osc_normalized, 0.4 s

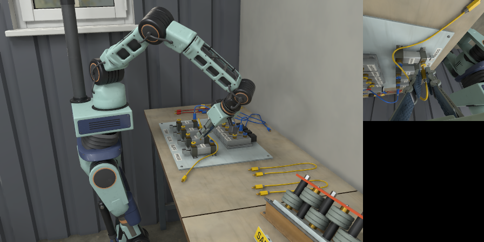R 352 -217 974, -24 66 -72, -94 -35 0, 13. Base. Camera -121 -1340 1454, 31 89 -33, 94 -33 -3

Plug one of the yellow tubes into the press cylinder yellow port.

[0.013, 0.012, -0.040, 0.025, 0.004, 0.030, 1.00, 0.000, 0.000, 0.000]
